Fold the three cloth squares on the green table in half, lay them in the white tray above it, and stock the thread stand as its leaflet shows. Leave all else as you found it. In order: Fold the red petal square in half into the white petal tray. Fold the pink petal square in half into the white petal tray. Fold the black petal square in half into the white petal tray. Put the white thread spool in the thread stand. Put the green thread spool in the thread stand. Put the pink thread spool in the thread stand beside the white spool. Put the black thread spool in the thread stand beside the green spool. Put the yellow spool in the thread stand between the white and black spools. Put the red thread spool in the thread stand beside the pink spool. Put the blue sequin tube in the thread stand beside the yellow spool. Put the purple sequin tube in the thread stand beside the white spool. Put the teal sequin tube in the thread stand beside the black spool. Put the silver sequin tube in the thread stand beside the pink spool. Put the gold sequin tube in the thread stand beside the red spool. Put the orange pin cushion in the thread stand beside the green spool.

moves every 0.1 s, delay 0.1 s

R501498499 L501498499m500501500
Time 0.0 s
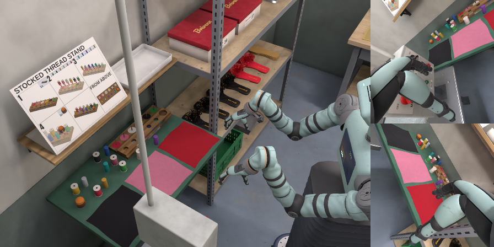C545 R551828561500600500401500512080t513490603i518589604m503590605e624837564 L539807469500600500599500488081t513510603i518411604m503411605e599824452

R502499496t500506501i500494501m500494500 L502500497t500494501i500506501m500506500
R504501490t500511501i500489501m500488500 L505504495t500489501i500511501m500512500
R506503480t500511501i500488501m500488500 L508508491t500488501i500512501m500512500e504511487
R509506471t500512500i500489500m500488500 L511513487t500488500i500511500m500512500e506516480
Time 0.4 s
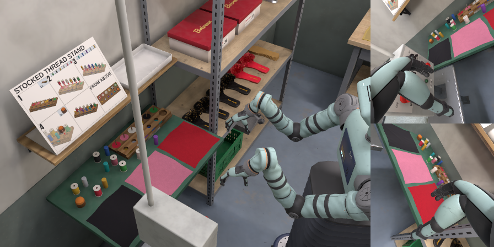C545 R552828558500600500401500512071t513497605i518580606m503581605e624837563 L540809468500600500599500488071t513503605i518420606m503419605e600825451

R511508464i500494500 L513517483i500506500m500507500e508519475
R512509460t500511500i500494500m500496500e507506494 L515519482t500489500i500506500e509520470
R512510459t500502500i500499500m500498500e506504499 L515520482t500498500i500501500m500502500e511519469
R512511460t500502500i500499500e504503500 L515520483t500496500i500502500m500502500e514518472
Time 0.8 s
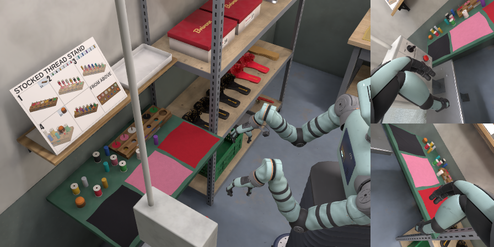C545 R556833543500600501401500512050t513509605i518571606m503573605e627841558 L545817460500600500599500488050t513491605i518429606m504428605e603833441

R511510460t501516498i500489499m500493499e503503494 L515519483t501482497i500512499m500508499e514516468
R512510460t500501500i500498500m500497500e501502494 L514519483t500499500i500502500m500503500e512513458
R512510460t500509499i500494499m500495499e498500497 L514520482t500493499i500506499m500505499e512509451
R512510460t499493500i500503500m500501500e495498499 L515521482t499509501i500496500m500498500e516509457
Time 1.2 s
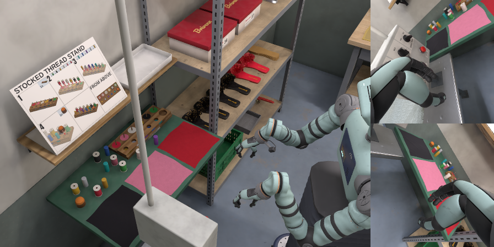C545 R560838525500600500401500512039t513516604i518566605m503568605e629842556 L551827453500600499599500488037t513483604i518434605m504433605e609840425

R512510460e495498494 L515520483e521509467
R512510461e493497492 L515519483
R512510461e489494494 L515519483t500503500
R512510461i500501500e484491496 L515520483
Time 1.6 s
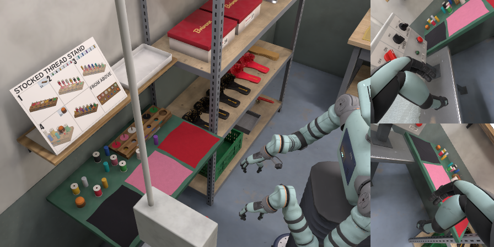C545 R565843507500600501401500512045t512511604i518568605m503569605e626841553 L557836445500600500599500488045t512489605i518432605m504431605e617844409

R511510461e480487496 L514520483
R511510461e478484494 L514520483
R511509463e483488487 L514519484
R511509465e492496479 L514517485
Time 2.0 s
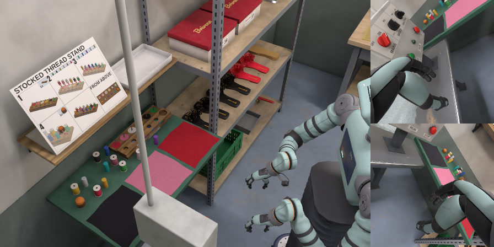C545 R569848489500600501401500512046t512510604i518568605m503569605e618836550 L563846437500600500599500488046t512490605i518432605m504431605e629846398

R510507471e497500479 L512514488
R507504481 L508509492
R504501491 L505504497
L502501500
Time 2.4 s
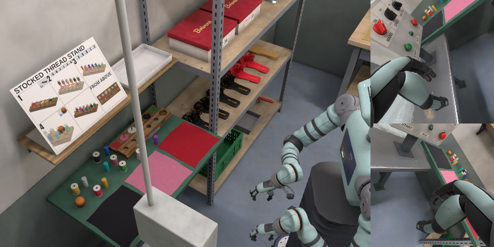C545 R572852478500600500401500512046t512510604i518568605m503569605e616836542 L567851432500600500599500488046t512490605i518432605m504431605e639847392

L501499501
hold
R501498500
hold
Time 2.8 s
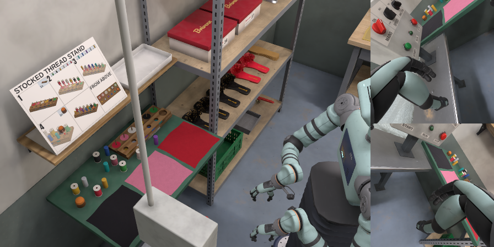C545 R572852478500600500401500512046t512510604i518568605m503569605e616836541 L567852432500600500599500488046t512490605i518432605m504431605e640847391

hold
L502497502
R501499501
hold
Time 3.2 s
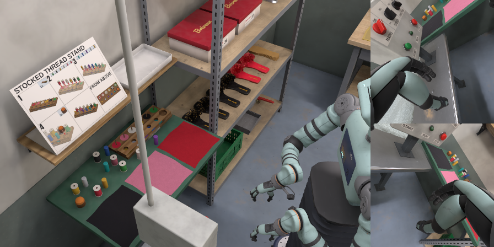C545 R572852478500600500401500512046t512510604i518568605m503569605e616836541 L567851432500600500599500488046t512490605i518432605m504431605e640847391

hold
hold
Le503504509
Le507510523
Le508512533
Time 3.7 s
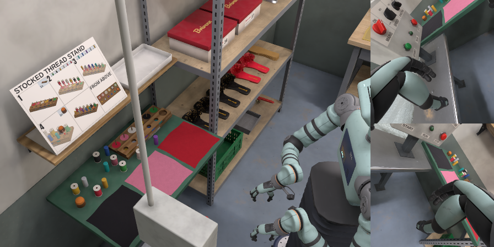C545 R572852478500600500401500512046t512510604i518568605m503569605e616836541 L567851432500600500599500488046t512490605i518432605m504431605e640847393

L501498501e507512536
Le505508528
hold
hold
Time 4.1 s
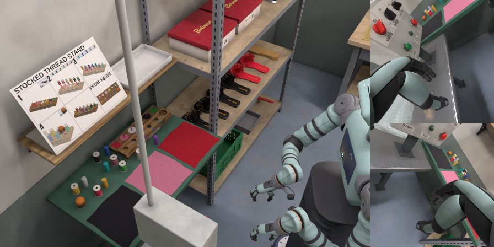C545 R572852478500600500401500512046t512510604i518568605m503569605e616835541 L567851432500600500599500488046t512490605i518432605m504431605e644852407

hold
R501499507 L501499507e497499496
R502499515 L502499515e495498494
R503499527 L503499527e493500505
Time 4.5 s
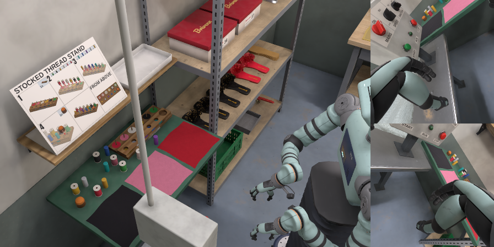C545 R572852480500600500401500512046t512510604i518568605m503569605e616835543 L567852434500600500599500488046t512490605i518432605m504431605e643852406

R503500537 L503499538e489501510
R503500544 L504499544e485500510
R504500547 L504500546e481498509
R504500547 L504500547501500500500e478497510
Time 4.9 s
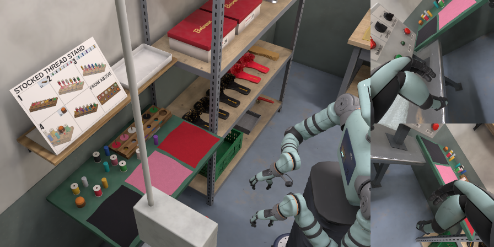C545 R574852496500600500401500511046t512510604i518568605m503569605e620837556 L569852451500600499599500488046t512490605i518432605m504431605e639852410

R504501546 L504500547e474494509
R504501546 L504500546e471492509
R504500547 L504500546e468490511
R503500547 L504500546e467488515
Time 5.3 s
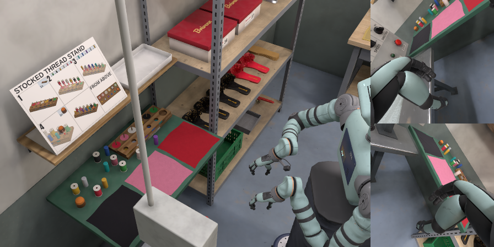C545 R576853517500600500401500511046t512510604i518568605m503569605e627833576 L571853471500600499599500489046t512490605i518432605m504431605e628849414

R503500546 L504500546e473489522
R504500546 L504500546e483491530
R504500545 L504499545e489493535
R504500543 L504499543e492493534
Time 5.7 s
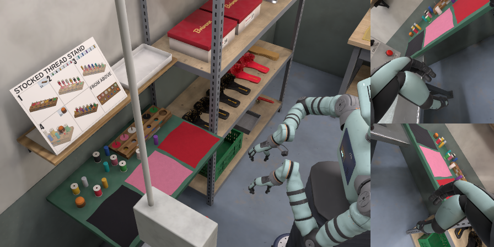C545 R577854537500600500401500512046t512510604i518568605m503569605e639824595 L572853492500600499599500489046t512490605i518432605m504431605e617845425

R504500539 L504500539e492492530
R502499528 L503499528e489490519
R501499517 L502499517e488490508
R501499507 Le491494502
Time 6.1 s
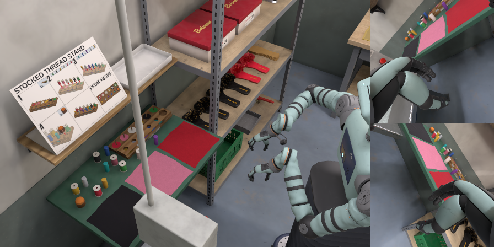C545 R579854553500600500401500511046t512510604i518568605m503569605e650814606 L574854507500600499599500489046t512490605i518432605m504431605e614842438

L501498500
L501498499
hold
hold
hold
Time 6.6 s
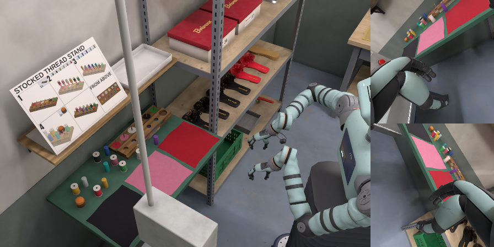C545 R579854554500600500401500512046t512510604i518568605m503569605e652812607 L574854508500600500599500489046t512490605i518432605m504431605e611840439

R501498498 L501499498
R501497498 L500499497
hold
hold
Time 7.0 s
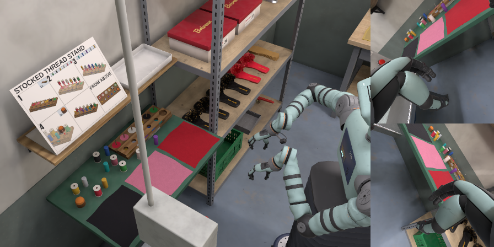C545 R579854554500600500401500512046t512510604i518568605m503569605e652812607 L574854508500600500599500489046t512490605i518432605m504431605e611840438

hold
Re504510495
R501498498e512528486
Re516541476
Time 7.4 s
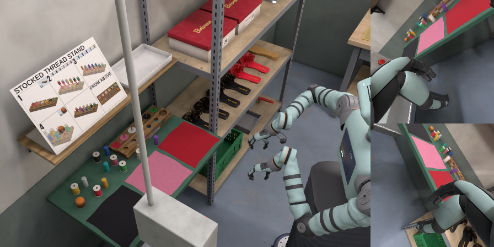C545 R579854554500600500401500512046t512510604i518568605m503569605e653814606 L574854508500600500599500489046t512490605i518432605m504431605e611840438

Re517545469
Re515545463
Re513542457
Re511539452
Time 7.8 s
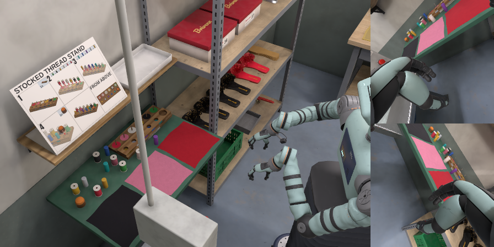C545 R579854554500600499401500511046t512510604i518568605m503569605e659833593 L574854508500600500599500489046t512490605i518432605m504431605e611840438

Re508534448
Re504530445
Re501524443
R501498499e499517450
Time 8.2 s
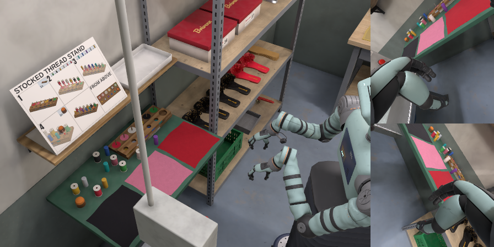C545 R579854554500600499401500512046t512510604i518568605m503569605e662848570 L574854508500600500599500489046t512490605i518432605m504431605e611840438

Re499508472
hold
hold
hold
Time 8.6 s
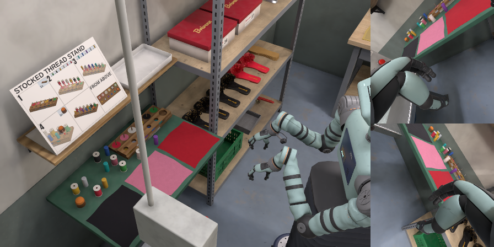C545 R579854554500600500401500512046t512510604i518568605m503569605e662852557 L574854508500600500599500489046t512490605i518432605m504431605e611840438

R500494499e500496498 L501494499e500495500
R500486499e500489497 L501486499e501487499
R501479499500500501500e501481497 L502480499e500479498
R502475498e500478497 L502475499e500476499
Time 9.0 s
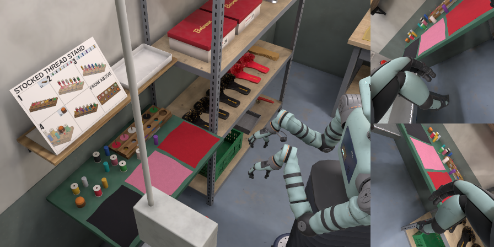C545 R579850554500600500401500512046t512510604i518568605m503569605e661850556 L574850508500600500599500489046t512490605i518432605m504431605e612838438

R502473499e497478496 L501473499e501476501
R501476499e498479496 L501476499e501477500
R500479499e500479498 L501480499e500477498
R500480499e501479499 L500480499e500477497
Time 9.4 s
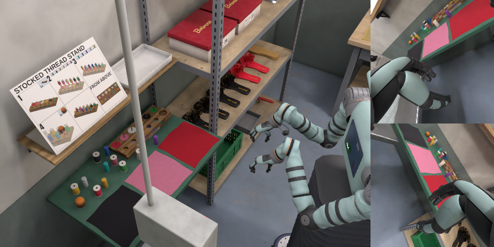C545 R579839554499600500401499512046t512510604i518568605m503569605e661841554 L574839508500600500599500489046t512490605i518432605m504431605e612827439

R501479499e501479498 L500480499e500477498
R501479499e500479497 L501479499e500478498
R501480499e501479498 L502480499e500478498
R501479499e500479498 L501480499e500478498
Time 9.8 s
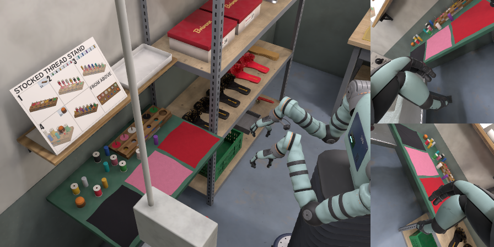C545 R579831554499600500401499512046t512510604i518568605m503569605e661832553 L574831508500600500599500488046t512490605i518432605m504431605e612817438

R501480499e500479497 L500480499e500478498
R501481499e501480497 L500481499e500479498
R501485499e503481498 L501485498e500480497
R501491499e503486497 L501491498e499485496
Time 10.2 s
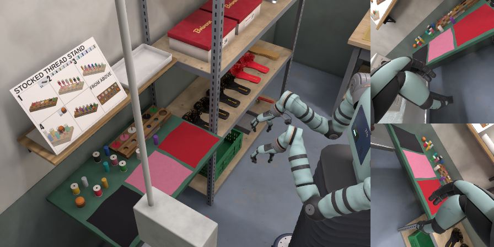C545 R579822554499600500401499512046t512510604i518568605m503569605e661823552 L574823508500600500599500488046t512490605i518432605m504431605e612808438

L501496499
hold
hold
hold
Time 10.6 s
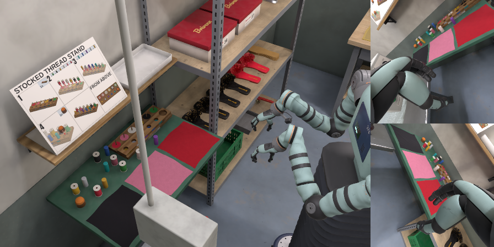C545 R579822554500600500401500512046t512510604i518568605m503569605e663819551 L574822508500600500599500489046t512490605i518432605m504431605e612804436

hold
B502501497
B508502487
B516504474
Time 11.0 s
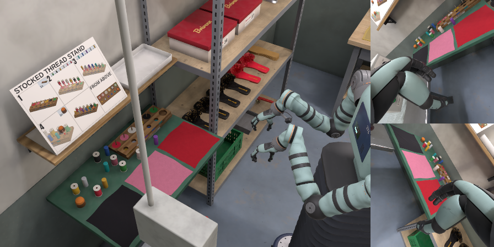C545 R579821554499600500401499512046t512510604i518568605m503569605e662819551 L574821509500600500599500488046t512490605i518432605m504431605e611804437

R497499499500500499500 L498499499 B525506461
B533508449
B539509440
B543510433
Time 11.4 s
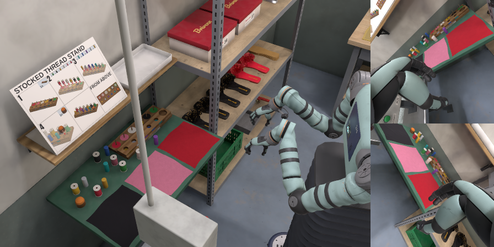C545 R578821564500600500403500525046t512510604i518568605m503569605e659819550 L566821519500600500597500475046t512490605i518432605m504431605e596804442

B546510428
B546510427
B546510428
R503498500 B544510431
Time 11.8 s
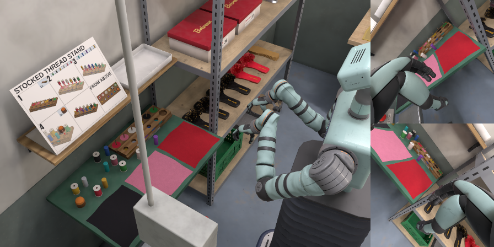C545 R577822581500600500411500546046t512510604i518568605m503569605e654819549 L556822540500600500589500454046t512490605i518432605m504431605e570804457

B540509437
B534508447
B527506458
B519504469
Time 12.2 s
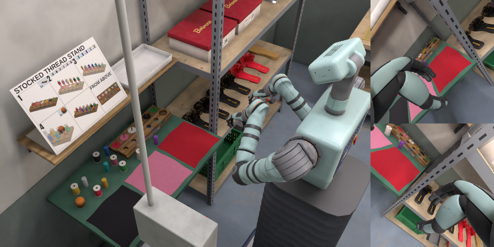C545 R579822594500600500421500561046t512510604i518568605m503569605e650819549 L551822558500600500579500439046t512490605i518432605m504431605e549804475

B511503483
hold
hold
hold
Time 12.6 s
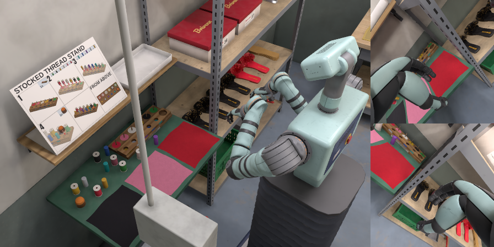C545 R581822598500600500424500565046t512510604i518568605m503569605e649819549 L551821563500600500576500436046t512490605i518432605m504431605e544804482

hold
hold
hold
B505503500
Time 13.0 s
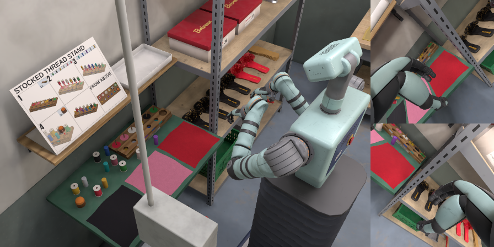C545 R581821597500600500424500564046t512510604i518568605m503569605e648819550 L551821562500600500577500436046t512490605i518432605m504431605e544804482

R501498498 B514508501
B525515503
B535521504
B543526504
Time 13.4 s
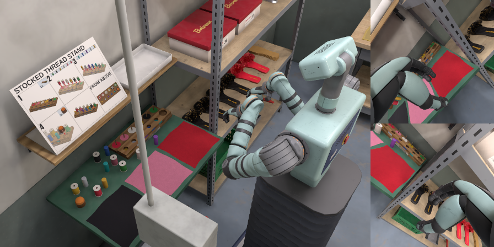C545 R573821598499600500423499564046t512510604i518568605m503569605e641819551 L544821563499600500577501436046t512490605i518432605m504431605e537804482

B549529504
B553531505
B554532505
B553532505
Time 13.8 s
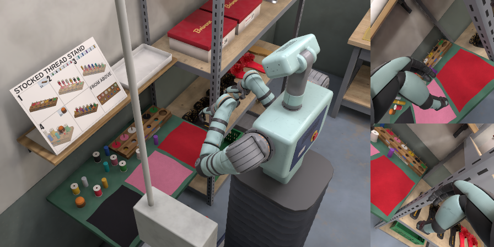C545 R544822602500600500422500563046t512510604i518568605m503569605e616819555 L515822567500600500578500437046t512490605i518432605m504431605e513804485

B550530505
B544526504
B536521503
B527516503
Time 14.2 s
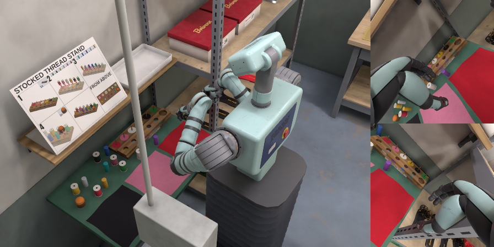C545 R518822605500600500421500562046t512510604i518568605m503569605e591819559 L489822569500600500579500438046t512490605i518432605m504431605e488804488

B517510502
hold
hold
hold
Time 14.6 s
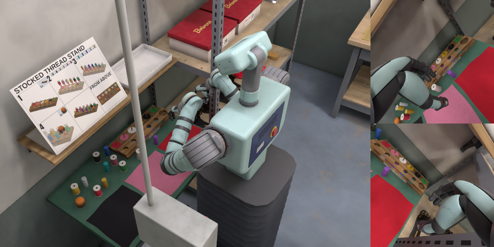C545 R511821606500600500421500562046t512510604i518568605m503569605e581819560 L483821569500600500579500439046t512490605i518432605m504431605e479805489

hold
hold
hold
hold
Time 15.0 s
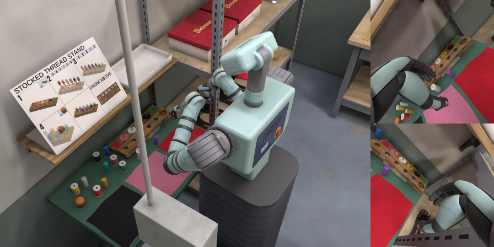C545 R512821606500600500421500562046t512510604i518568605m503569605e581819561 L484821570500600500579500439046t512490605i518432605m504431605e479804489

hold
hold
hold
R500504500t501499500i500501500m500501500e506499504 L501504499t500501500i500499500
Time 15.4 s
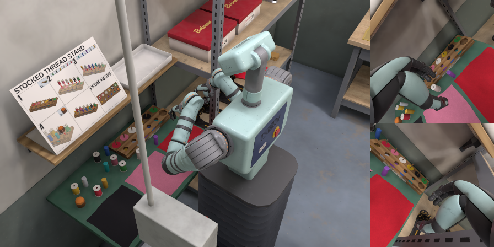C545 R512821606500600500421500562046t512510604i518568605m503569605e581819561 L483821570500600500579500439046t512490605i518432605m504431605e479804489

R498512501e513498509 L498512501
R496522502500499500500e520498512 L496522502500499500500
R495531504e519498508 L496531503
R495536505500499500500 L497536503500499500500
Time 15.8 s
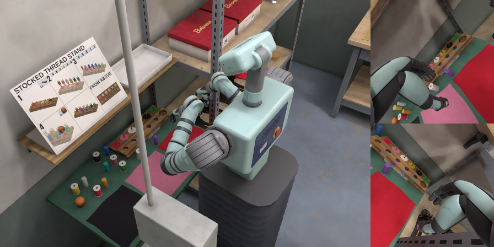C545 R510829607500600500421500561047t513509604i518569605m503570605e586819564 L482829571500600500579500439047t512491605i518431605m504431605e477804488

R495538504501498500500 L497538503501498500500
R495539503501498501500 L497539503
R495539504 L497539503500499500500e498498503
R495538505500499500500 L497538503500499500500e500497505
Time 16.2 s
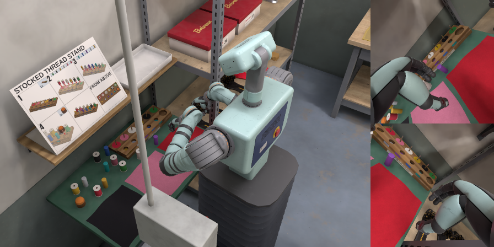C545 R508847610500600500419500559047t513509604i518569605m503570605e591818565 L481847573499600500581500441047t512491605i518431605m504431605e476804487

R496537504500498500500 L497537503e503498506
R497533502 L498532502
R498529500 L499528500
R500526499 L500526499501499500500
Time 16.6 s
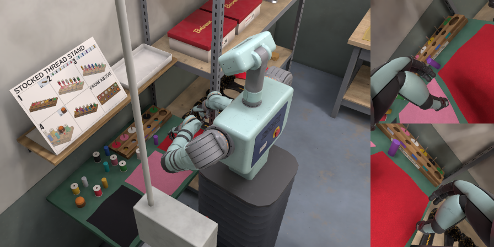C545 R506863612500600500418500558047t513509604i518569605m503570605e591818566 L480863575499600500581500442047t512491605i518431605m504431605e478803490

R501525499 L500525498
R500524498 L501524498e505496510
R500524498 L501524499e503492513
R500523499 L500523499e506493514
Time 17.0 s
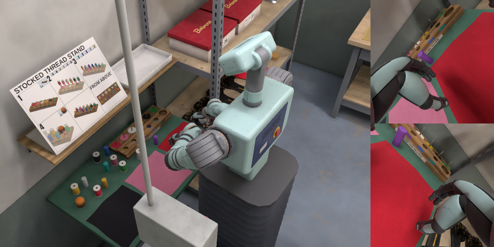C545 R506875611500600500418500558047t513509604i518569605m503570605e590818566 L480875574499600500582501442047t512491605i518431605m504431605e481803493

R500520500 L499521499e509494513
R500514499 L500514499
R500509498 L500508499
hold
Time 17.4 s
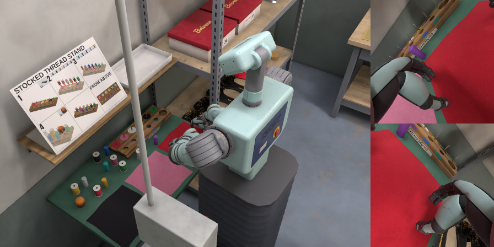C545 R506884612500600500418500558047t513509604i518569605m503570605e588818566 L480884575499600500582501442047t512491605i518431605m504431605e485800499

hold
hold
hold
R501502499 L500502499
R501505499 L501505499
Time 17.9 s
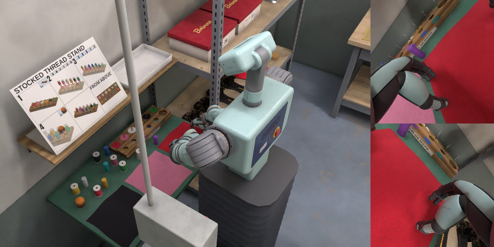C545 R506885612500600500418500558047t513509604i518569605m503570605e587818566 L479884574499600500582501442047t512491605i518431605m504431605e486800499

R500505499 L501505499
R500504499 L501504499
L500502499
R500499499
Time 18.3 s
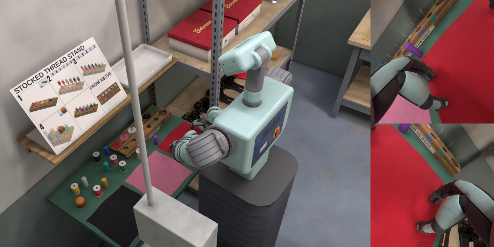C545 R506887612500600500418500558047t513509604i518569605m503570605e586818567 L480887575499600500582501442047t512491605i518431605m504431605e489800501

hold
hold
R500500499 L500500498
R500501499 L500501498
hold
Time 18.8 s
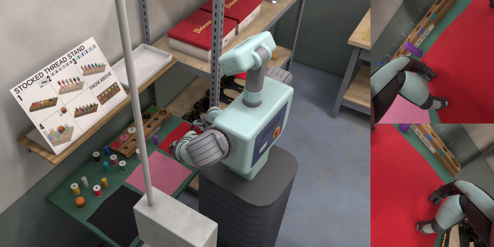C545 R506888612500600500418500558047t513509604i518569605m503570605e586818567 L479888574499600500582501442047t512491605i518431605m504431605e490800501

L501500499
R500500499
Rm500500501 L500500499t501501500m500499501
hold
Rt500502500i500499500m500498500 Lt501499500i500502500m500501500
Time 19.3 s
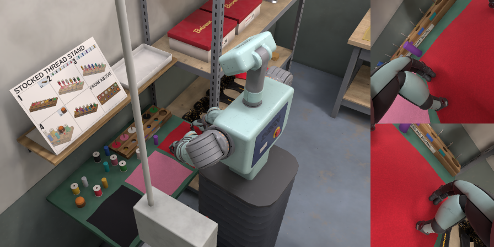C545 R506888612500600500418500558047t513509604i518569605m503569605e586818567 L480888575499600500582501442047t512491604i518431605m503431605e490800501

Rt500509500i500495500 Lt501491500i500506500m500502500
Rt501517498i500489499m500495499 L500501499t502482498i500511499m500505499
Rt501522496i500486498m500493499 Lt502476496i500514498m500508499
R500501499t501516497m500494499 Lt502481496i500509498m500507499
Rt500506499i500494499m500495500 L499501499500500500500t502487498i500505500m500506500
